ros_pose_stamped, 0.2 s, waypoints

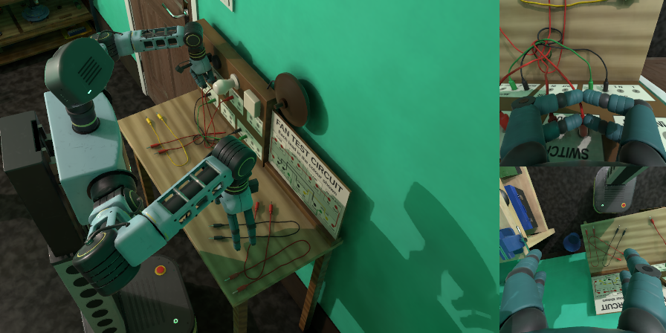R 313 -354 437, 0 0 -100, 0 100 0, 112, tips 19 -66 131, 19 66 131, -19 66 131, -19 -66 131. L 473 407 170, 11 -7 -99, -15 99 -8, 0, tips 19 6 109, 19 -6 109, -19 -8 109, -19 8 108. Base. Camera 103 -936 1382, 25 59 -77, 93 -37 2
right_pose: {position: {x: 0.3128, y: -0.3545, z: 0.4369}, orientation: {x: 0.000, y: 1.000, z: 0.001, w: 0.000}}
right_gripper: {position: 0.1117}
right_thumb: {thumb_x: 0.0186, thumb_y: -0.0659, thumb_z: 0.1312}
right_index: {index_x: 0.0186, index_y: 0.0657, index_z: 0.1312}
right_middle: {middle_x: -0.0186, middle_y: 0.0657, middle_z: 0.1312}
right_ring: {ring_x: -0.0186, ring_y: -0.0657, ring_z: 0.1312}
left_pose: {position: {x: 0.4730, y: 0.4067, z: 0.1704}, orientation: {x: -0.075, y: 0.995, z: -0.038, w: 0.050}}
left_gripper: {position: 0.0000}
left_thumb: {thumb_x: 0.0186, thumb_y: 0.0061, thumb_z: 0.1086}
left_index: {index_x: 0.0186, index_y: -0.0062, index_z: 0.1086}
left_middle: {middle_x: -0.0186, middle_y: -0.0083, middle_z: 0.1086}
left_ring: {ring_x: -0.0186, ring_y: 0.0083, ring_z: 0.1084}
base: {forward: 0.0000, left: 0.0000, turn_left: 0.000}

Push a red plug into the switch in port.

right_pose: {position: {x: 0.3143, y: -0.3543, z: 0.4365}, orientation: {x: 0.000, y: 1.000, z: 0.001, w: -0.001}}
left_pose: {position: {x: 0.4735, y: 0.4068, z: 0.1701}, orientation: {x: -0.075, y: 0.995, z: -0.038, w: 0.049}}
left_gripper: {position: 0.0132}
left_thumb: {thumb_x: 0.0186, thumb_y: 0.0181, thumb_z: 0.1086}
left_index: {index_x: 0.0186, index_y: -0.0172, index_z: 0.1086}
left_middle: {middle_x: -0.0186, middle_y: -0.0173, middle_z: 0.1086}
left_ring: {ring_x: -0.0186, ring_y: 0.0173, ring_z: 0.1084}
base: {forward: 0.0001, left: 0.0000, turn_left: 0.000}
